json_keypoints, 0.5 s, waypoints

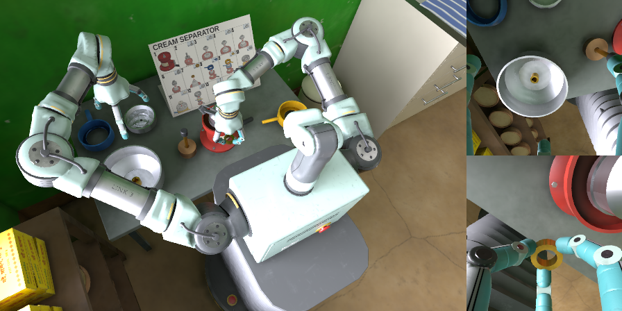R 347 13 161, 0 0 -100, 18 -98 0, 28, tips 0 -19 146, 20 12 146, -22 12 146. L 494 298 300, 0 0 -100, 27 -96 0, 142, tips 0 82 147, 72 -41 147, -71 -41 147. Base. Camera -145 276 1055, 42 -24 -88, -46 -89 3
{"right": {"points": [347.5, 13.3, 281.1, 343.0, 36.9, 161.0, 351.6, -10.8, 161.1], "thumb": [0.0, -18.5, 146.1], "index": [20.0, 11.7, 146.0], "middle": [-21.8, 12.3, 146.1]}, "left": {"points": [493.2, 297.7, 420.2, 515.7, 219.7, 300.3, 471.3, 375.6, 300.1], "thumb": [0.0, 82.0, 146.6], "index": [71.5, -41.1, 146.9], "middle": [-71.0, -41.0, 146.7]}, "base": [0.0, 0.0, 0.000]}

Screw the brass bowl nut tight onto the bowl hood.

{"right": {"points": [346.5, 13.2, 281.7, 343.5, 29.4, 161.7, 349.4, -3.6, 161.7], "thumb": [0.0, -6.9, 141.1], "index": [4.7, 2.7, 138.6], "middle": [-6.5, 3.8, 139.1]}, "left": {"points": [491.9, 297.5, 420.9, 514.7, 219.7, 300.9, 470.2, 375.5, 300.9], "thumb": [0.0, 82.3, 146.8], "index": [71.5, -41.0, 147.0], "middle": [-71.0, -40.8, 146.8]}, "base": [16.3, 15.1, -0.145]}
